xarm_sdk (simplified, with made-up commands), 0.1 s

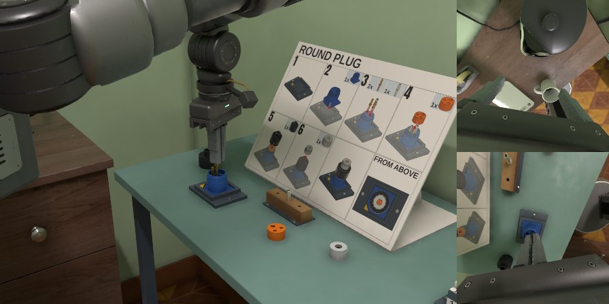R 535 -225 88, 0 0 -100, -99 12 0, 4. L 435 412 277, 0 0 -100, 0 -100 0, 110. Base. Camera -327 -656 502, 83 39 -39, 42 -91 -2
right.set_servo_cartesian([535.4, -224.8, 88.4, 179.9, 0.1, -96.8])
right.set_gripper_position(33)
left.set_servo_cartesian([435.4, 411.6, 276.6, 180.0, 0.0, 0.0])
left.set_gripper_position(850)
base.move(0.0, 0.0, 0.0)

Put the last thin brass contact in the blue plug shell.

right.set_servo_cartesian([536.0, -225.0, 82.5, 180.0, 0.1, -96.8])
right.set_gripper_position(2)
left.set_servo_cartesian([435.4, 411.4, 276.6, 180.0, 0.0, 0.0])
base.move(-0.1, 0.0, 0.0)
